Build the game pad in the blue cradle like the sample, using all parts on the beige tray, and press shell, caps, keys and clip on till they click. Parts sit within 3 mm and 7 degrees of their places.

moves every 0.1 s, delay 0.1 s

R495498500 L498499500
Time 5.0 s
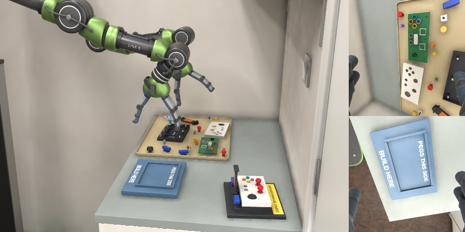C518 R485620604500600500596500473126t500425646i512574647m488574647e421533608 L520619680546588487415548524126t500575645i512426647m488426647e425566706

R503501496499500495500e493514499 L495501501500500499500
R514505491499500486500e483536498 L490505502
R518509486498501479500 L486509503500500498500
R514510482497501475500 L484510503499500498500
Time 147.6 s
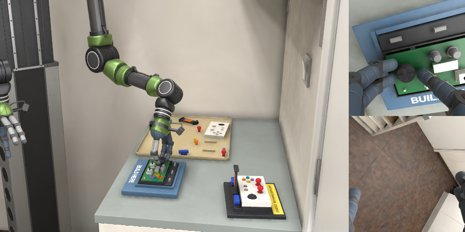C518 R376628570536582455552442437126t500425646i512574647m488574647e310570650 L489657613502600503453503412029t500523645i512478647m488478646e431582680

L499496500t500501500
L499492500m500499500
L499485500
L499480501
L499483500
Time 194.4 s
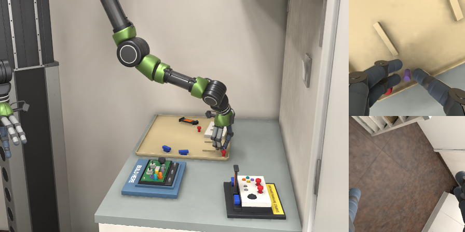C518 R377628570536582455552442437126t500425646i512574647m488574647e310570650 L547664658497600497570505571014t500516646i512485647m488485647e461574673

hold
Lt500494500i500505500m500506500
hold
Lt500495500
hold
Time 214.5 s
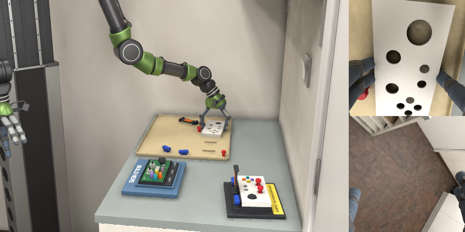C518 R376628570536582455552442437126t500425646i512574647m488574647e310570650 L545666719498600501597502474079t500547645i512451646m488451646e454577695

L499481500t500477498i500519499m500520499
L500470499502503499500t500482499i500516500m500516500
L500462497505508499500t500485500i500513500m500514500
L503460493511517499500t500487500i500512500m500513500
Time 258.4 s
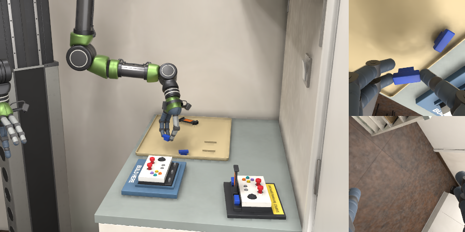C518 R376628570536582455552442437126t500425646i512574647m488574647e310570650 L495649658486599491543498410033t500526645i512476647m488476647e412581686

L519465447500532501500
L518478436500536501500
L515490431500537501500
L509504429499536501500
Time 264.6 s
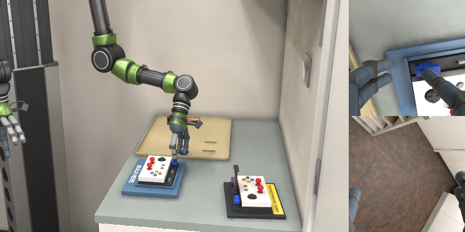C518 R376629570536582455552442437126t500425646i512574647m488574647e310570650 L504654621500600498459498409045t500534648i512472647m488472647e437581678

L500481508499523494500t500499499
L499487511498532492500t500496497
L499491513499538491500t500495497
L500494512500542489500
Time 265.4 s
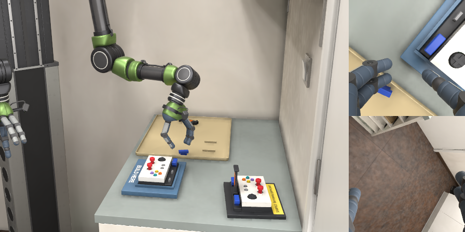C518 R376628570536582455552442437126t500425646i512574647m488574647e310570650 L505648628519598491406515470041t500530645i512472647m488472647e436581679

L500498512508543487500
L500499512509543487500
L500499512511542486500
L500500512512542487500
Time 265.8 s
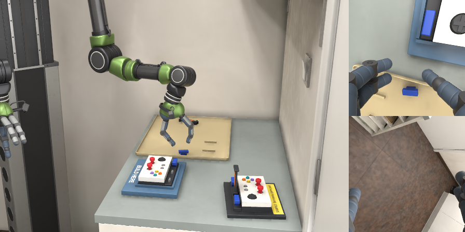C518 R376628570536582455552442437126t500425646i512574647m488574647e310570650 L506647632529595488408531522041t500530645i512472647m488472647e433582680

L501500512513542487500
L501500512514542488500
L500500512515542489500
L501500512515542490500
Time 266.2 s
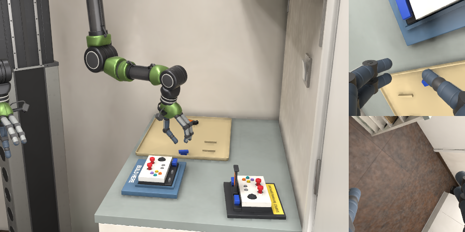C518 R376628570536582455552442437126t500425646i512574647m488574647e310570650 L506647635537592486436536568041t500530645i512472647m488472647e428582683

L501501513516542492500
L502501513516542493500
L501502513516542494500
L502502512515542495500
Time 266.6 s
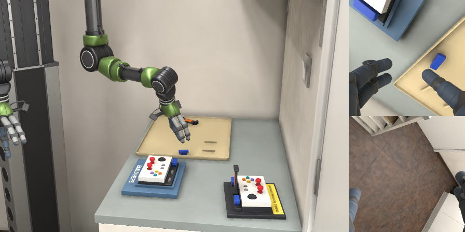C518 R376628570536582455552442437126t500425646i512574647m488574647e310570650 L507647640538591484481525595041t500530645i512472647m488472647e423582686

L501503512514543497500
L502503512514543499500
L502504513513544500500
L503504513512544502500
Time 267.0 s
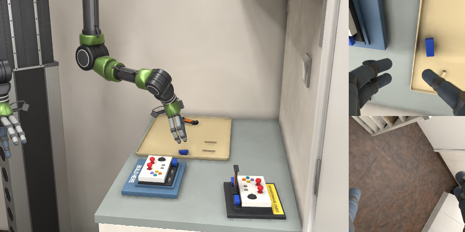C518 R376628570536582455552442437126t500425646i512574647m488574647e310570650 L508649644530593481532509594041t500530645i512472647m488472647e418582690

L502505513511544503500
L503506512510543505500
L503508512508542506500
L503509511506539506500
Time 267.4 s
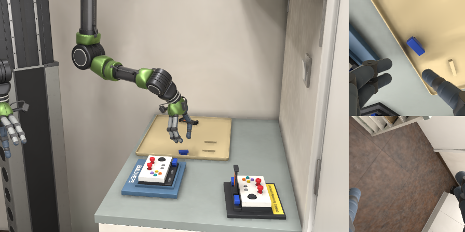C518 R376628570536582455552442437126t500425646i512574647m488574647e310570650 L509651648514597481575502566041t500530645i512472647m488472647e415581691

L503512510504534506500
L502515509503527505500
L502514507502518503500
hold
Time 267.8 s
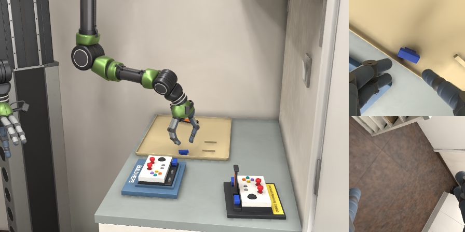C518 R376628570536582455552442437126t500425646i512574647m488574647e310570650 L510656651501598482593505537041t500530645i512472647m488472647e416581689

L500504502500504501500
hold
L499500500
hold
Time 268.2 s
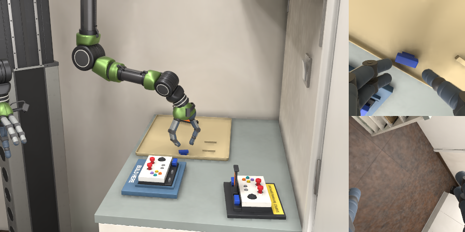C518 R376628570536582455552442437126t500425646i512574647m488574647e310570650 L510657651500598482594506534041t500530645i512472647m488472647e416581689

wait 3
L499500500
hold
hold
L499505499
L499511498
L499515497
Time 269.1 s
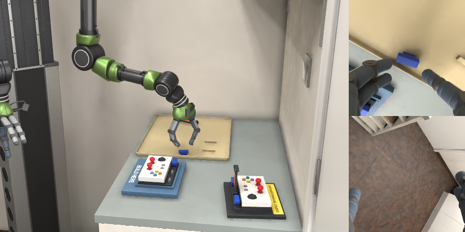C518 R376628570536582455552442437126t500425646i512574647m488574647e310570650 L509658651500598482594506534041t500530645i512472647m488472647e416582689

L499516497
L499513498
L500510498
L500506499
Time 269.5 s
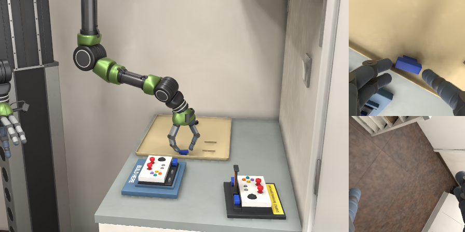C518 R376628570536582455552442437126t500425646i512574647m488574647e310570650 L509663650500598482594506534041t500530645i512472647m488472647e418582688

hold
hold
hold
Lt500496500i500504500m500504500
hold
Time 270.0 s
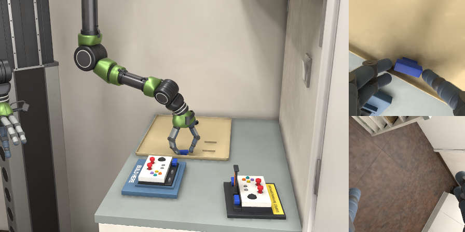C518 R376628570536582455552442437126t500425646i512574647m488574647e310570650 L509664650500598482594506534040t500529645i512472647m488472647e418582688

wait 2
Lt500498500i500502500
Lt500497500i500503500
Li500504499
Lt500496500i500505499
Li500506499
hold
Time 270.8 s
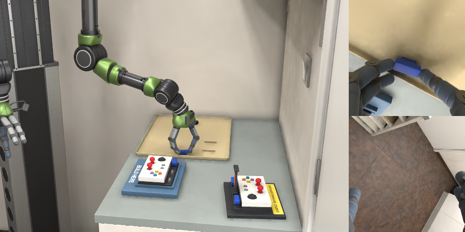C518 R376628570536582455552442437126t500425646i512574647m488574647e310570650 L509664650500598482594506534033t500525646i512475647m488476647e418582688

hold
L499488500
L499476499500499500500
L501467491500495500500
L502465481500489500500
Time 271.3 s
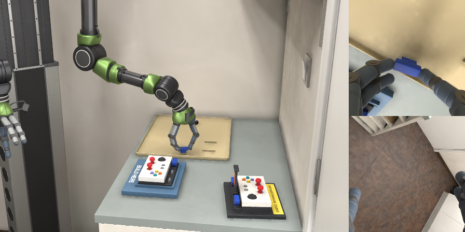C518 R376628570536582455552442437126t500425646i512574647m488574647e310570650 L509658649500598482593506535033t500525646i512475647m488476647e417582689

L504468464500479500500
L504474450500470500500
L502481438500462500500
L499487431500459500500
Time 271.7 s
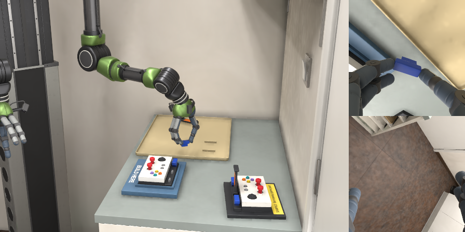C518 R376628570536582455552442437126t500425646i512574647m488574647e310570650 L510649634506598483578506562033t500525646i512475647m488476647e425582685

L494492427500457500500
L489495426501456500500
L483499427501457501500
L480503429500458501500
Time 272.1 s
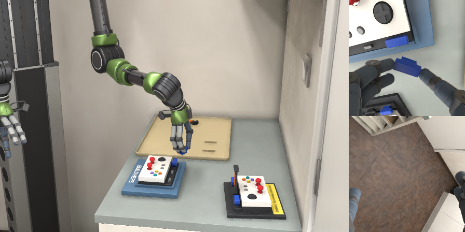C518 R376628570536582455552442437126t500425646i512574647m488574647e310570650 L507647608514598489537505593033t500525646i512475647m488476647e440579666

L477508434500462501500
L477512442500466500500
L480515456500475500500
L485517471500483501500
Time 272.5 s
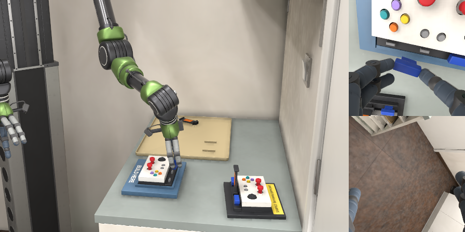C518 R376629570536582455552442437126t500425646i512574647m488574647e310570650 L500651587518598496497505600033t500525646i512475647m488476647e449569644

L491513485499491501500
hold
hold
hold
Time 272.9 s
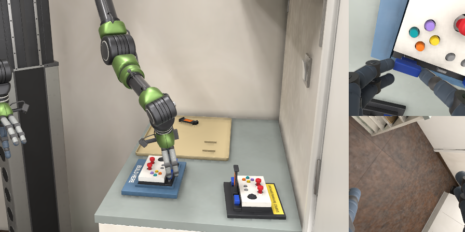C518 R376628570536582455552442437126t500425646i512574647m488574647e310570651 L497654583517598497489505599033t500525646i512475647m488476647e451565638

L500500501500500500500
hold
hold
hold
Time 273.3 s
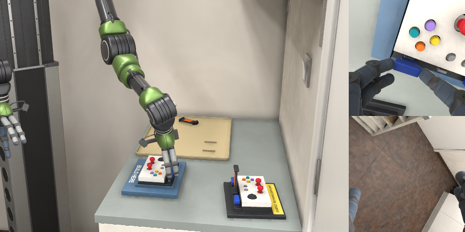C518 R376628570536582455552442437126t500425646i512574647m488574647e310570651 L497654583517598497489505599033t500525646i512475647m488476647e451565638

L498500502
hold
L498502502
L499502501
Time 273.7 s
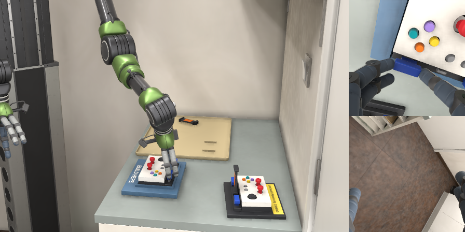C518 R376628570536582455552442437126t500425646i512574647m488574647e310570651 L497655584517598497489505599033t500525646i512475647m488476647e451565638

L499503501
L500503501
L500503501
L500503501
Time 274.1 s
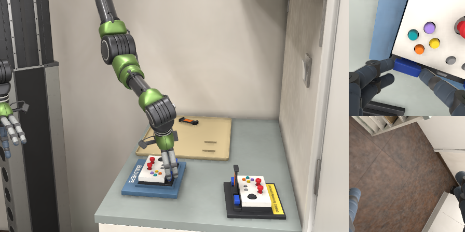C518 R376628570536582455552442437126t500425646i512574647m488574647e310570651 L497656584517598497489505599033t500525646i512475647m488476647e451565637

L499503501
hold
hold
hold
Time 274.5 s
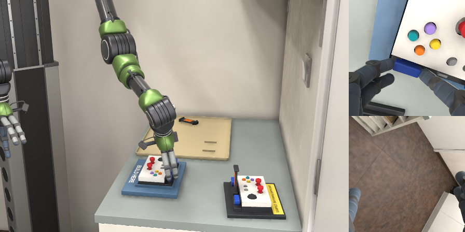C518 R376628570536582455552442437126t500425646i512574647m488574647e310570651 L497656584517598497489505599033t500525646i512475647m488476647e452565637

Lt500500499i500501500
Lt500499500i500500501
Lt500502500i500498500m500498500
L500500501t500503500i500497500m500497500
